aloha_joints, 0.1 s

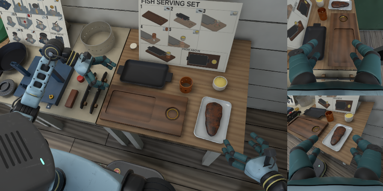R joints -42 30 72 121 111 -85 45, 310 -448 154, 71 51 -49, 50 -85 -16, 79, tips 19 -47 131, 19 48 131, -19 48 131, -19 -48 131. L joints 39 33 -22 108 -90 91 -130, 461 77 173, 2 -76 -64, -100 -2 -1, 79, tips 19 47 131, 19 -48 131, -19 -48 131, -19 48 131. Torso joints 603. Base. Camera 102 -285 872, 39 24 -89, 27 -95 -14
[0.681, 0.583, -0.388, 1.893, -1.578, 1.582, -2.263, 0.71, 0.019, 0.047, 0.131, 0.019, -0.048, 0.131, -0.019, -0.048, 0.131, -0.019, 0.048, 0.131, -0.738, 0.519, 1.259, 2.107, 1.933, -1.478, 0.793, 0.71, 0.019, -0.047, 0.131, 0.019, 0.048, 0.131, -0.019, 0.048, 0.131, -0.019, -0.048, 0.131, 0.603, 0.000, 0.000, 0.000]

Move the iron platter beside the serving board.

[0.764, 0.521, -0.475, 1.627, -1.644, 1.571, -2.438, 0.67, 0.019, 0.042, 0.131, 0.019, -0.041, 0.131, -0.019, -0.041, 0.131, -0.019, 0.041, 0.131, -0.716, 0.536, 1.089, 2.266, 1.833, -1.351, 0.872, 0.66, 0.019, -0.041, 0.131, 0.019, 0.040, 0.131, -0.019, 0.040, 0.131, -0.019, -0.040, 0.131, 0.603, 0.000, 0.000, -0.001]
